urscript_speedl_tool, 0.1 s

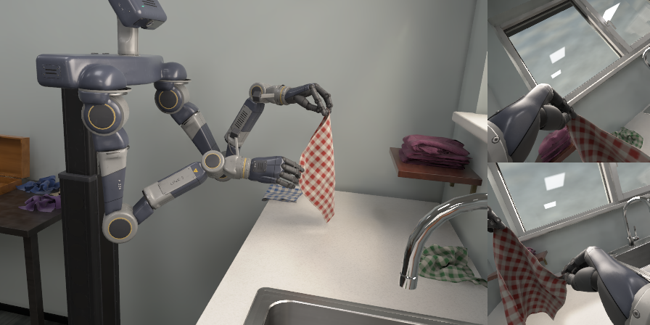R 166 334 1181, 83 36 43, 55 -40 -73, 0, tips 17 51 122, 23 58 127, 5 45 124, -13 47 122, -28 49 109. L 248 170 1278, 65 60 -47, -48 80 35, 0, tips 12 -50 122, 21 -45 124, 3 -54 125, -12 -46 119, -28 -49 109. Base. Camera 1442, 1 25 97, 100 -5 0

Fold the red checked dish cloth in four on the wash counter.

speedl(in_tool([-0.014, 0.105, -0.007, 0.04, -0.28, -0.52]), a=5) # right
rq_move(255) # right
set_thumb([0.000, 0.000, 0.000]) # right
set_index([0.000, 0.000, 0.000]) # right
set_middle([0.000, 0.000, 0.000]) # right
set_ring([0.000, 0.000, 0.000]) # right
set_little([0.000, 0.000, 0.000]) # right
speedl(in_tool([-0.020, -0.011, 0.037, -0.09, 0.01, 0.00]), a=5) # left
rq_move(255) # left
set_thumb([0.000, 0.000, 0.000]) # left
set_index([0.000, 0.000, 0.000]) # left
set_middle([0.000, 0.000, 0.000]) # left
set_ring([0.000, 0.000, 0.000]) # left
set_little([0.000, 0.000, 0.000]) # left
set_base([0.000, 0.000, 0.00])
